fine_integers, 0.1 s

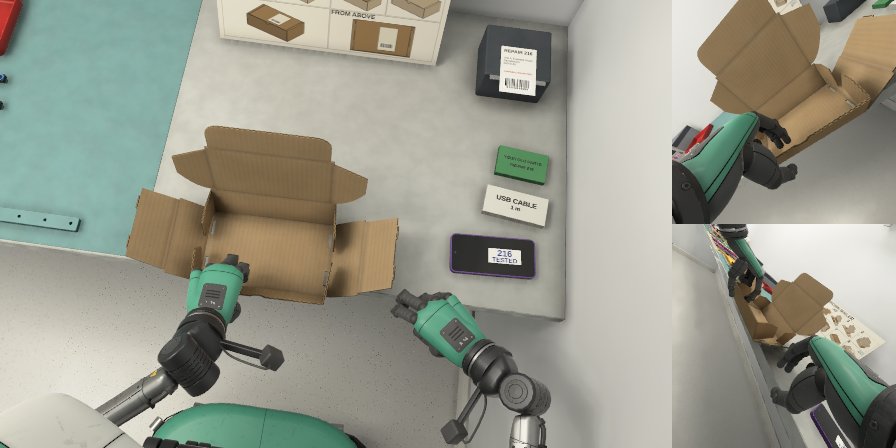R 361 -254 855, 29 31 -91, 57 70 42, 31, tips 15 24 124, 23 70 125, 6 70 125, -10 40 66, -21 39 60. L 369 27 848, 19 1 -98, -98 -3 -19, 32, tips 15 -23 124, 24 -70 125, 7 -70 125, -10 -40 66, -22 -39 60. Base. Camera 148 -140 1829, 34 2 -94, 14 -99 3
36145,-25368,85463,9833,27379,5927,3125,1528,2383,12388,2327,6976,12536,590,7039,12508,-979,4038,6583,-2131,3891,5963,36891,2693,84811,-21475,20930,-1965,3187,1476,-2343,12432,2351,-7029,12535,652,-7031,12509,-966,-3987,6572,-2168,-3917,5972,0,0,0

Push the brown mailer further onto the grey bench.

36147,-25362,85467,9830,27379,5928,3154,1539,2350,12394,2326,6996,12540,587,7059,12514,-982,4040,6586,-2102,3894,5975,36899,2685,84825,-21475,20930,-1972,2214,1479,-2864,12432,2351,-6506,12536,652,-6539,12508,-968,-3986,6580,-2154,-3919,5981,-12,1,0
